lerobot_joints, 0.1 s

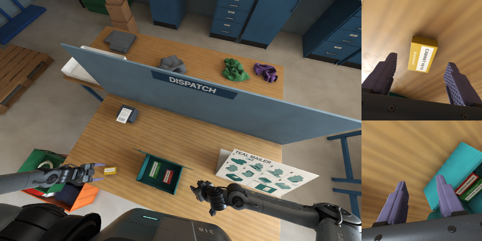R joints 26 53 -98 130 -23 -52 83, 130 -96 924, 5 33 -94, -60 77 24, 44. L joints -42 89 -42 95 -1 14 17, 97 516 865, 9 -33 -94, 96 28 0, 73. Torso joints 613. Base. Head 10 69. Camera 215 10 1720, 36 6 -93, 18 -98 0
{"right_j1.pos": 25.5, "right_j2.pos": 53.3, "right_j3.pos": -97.6, "right_j4.pos": 129.5, "right_j5.pos": -22.9, "right_j6.pos": -52.4, "right_j7.pos": 83.0, "right_grip.pos": 47, "left_j1.pos": -41.6, "left_j2.pos": 89.5, "left_j3.pos": -42.4, "left_j4.pos": 94.7, "left_j5.pos": -0.5, "left_j6.pos": 14.1, "left_j7.pos": 16.9, "left_grip.pos": 78, "t1.pos": 612.8, "forward.pos": 0.0, "left.pos": 0.0, "turn_left.pos": 0.0, "pan.pos": 10.1, "tilt.pos": 68.8}

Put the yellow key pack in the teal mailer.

{"right_j1.pos": 25.6, "right_j2.pos": 53.4, "right_j3.pos": -97.6, "right_j4.pos": 129.6, "right_j5.pos": -23.0, "right_j6.pos": -52.4, "right_j7.pos": 83.0, "right_grip.pos": 47, "left_j1.pos": -40.9, "left_j2.pos": 88.0, "left_j3.pos": -41.9, "left_j4.pos": 94.4, "left_j5.pos": -2.0, "left_j6.pos": 13.4, "left_j7.pos": 16.4, "left_grip.pos": 78, "t1.pos": 612.6, "forward.pos": -0.2, "left.pos": 0.0, "turn_left.pos": 0.0, "pan.pos": 10.1, "tilt.pos": 68.8}
